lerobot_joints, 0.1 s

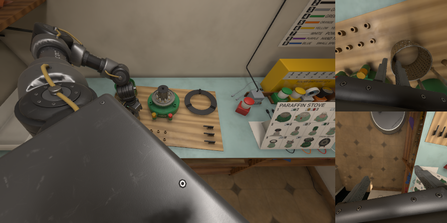R joints 133 43 -113 139 -72 26 -148, 374 -274 444, 0 0 -100, 48 88 0, 110. L joints 74 80 -117 118 -51 -21 131, 283 492 115, 0 0 -100, -18 98 0, 20. Torso joints 896. Base. Head 43 56. Camera 101 49 781, 41 39 -82, 69 -73 0
{"right_j1.pos": 132.9, "right_j2.pos": 43.3, "right_j3.pos": -113.2, "right_j4.pos": 138.7, "right_j5.pos": -72.1, "right_j6.pos": 25.6, "right_j7.pos": -148.2, "right_grip.pos": 100, "left_j1.pos": 73.6, "left_j2.pos": 80.4, "left_j3.pos": -117.2, "left_j4.pos": 117.8, "left_j5.pos": -51.0, "left_j6.pos": -21.1, "left_j7.pos": 130.8, "left_grip.pos": 18, "t1.pos": 896.5, "forward.pos": 0.0, "left.pos": 0.0, "turn_left.pos": 0.0, "pan.pos": 43.5, "tilt.pos": 55.6}

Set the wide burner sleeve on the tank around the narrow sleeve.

{"right_j1.pos": 133.0, "right_j2.pos": 43.3, "right_j3.pos": -113.2, "right_j4.pos": 138.7, "right_j5.pos": -72.1, "right_j6.pos": 25.6, "right_j7.pos": -148.1, "right_grip.pos": 100, "left_j1.pos": 71.8, "left_j2.pos": 79.4, "left_j3.pos": -117.7, "left_j4.pos": 116.0, "left_j5.pos": -48.4, "left_j6.pos": -21.2, "left_j7.pos": 129.5, "left_grip.pos": 18, "t1.pos": 896.4, "forward.pos": -0.1, "left.pos": 0.0, "turn_left.pos": 0.0, "pan.pos": 43.4, "tilt.pos": 55.6}
